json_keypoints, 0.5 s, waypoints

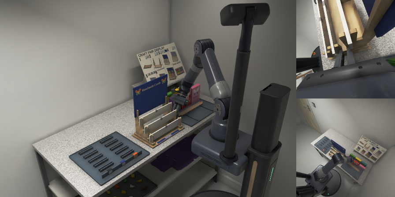R 465 -50 881, 0 58 -81, 100 -2 -1, 12. Base. Camera -543 1163 1821, 64 -62 -46, -70 -71 -2
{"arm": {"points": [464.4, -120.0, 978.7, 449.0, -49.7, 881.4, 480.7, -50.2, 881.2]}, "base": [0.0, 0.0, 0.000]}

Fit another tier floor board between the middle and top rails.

{"arm": {"points": [464.3, -120.1, 976.8, 441.4, -49.7, 879.6, 488.0, -50.4, 879.2]}, "base": [0.0, -0.1, 0.000]}
